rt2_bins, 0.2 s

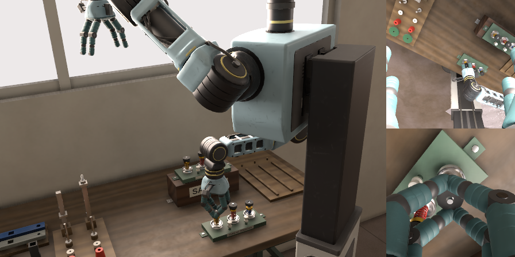R 245 17 78, 0 0 -100, 97 22 0, 0, tips 19 -6 130, 19 1 129, -19 5 130, -19 -1 129. L 559 116 606, 0 0 -100, 0 -100 0, 112, tips 19 66 131, 19 -66 131, -19 -66 131, -19 66 131. Base. Camera -323 847 777, 57 -73 -37, -80 -59 -5

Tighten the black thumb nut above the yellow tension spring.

0 128 127 129 128 128 90 255 128 126 130 128 132 131 128 131 131 128 124 130 128 128 128 128 128 128 0 128 128 128 128 128 128 128 128 128 128 128 128 128 128 128
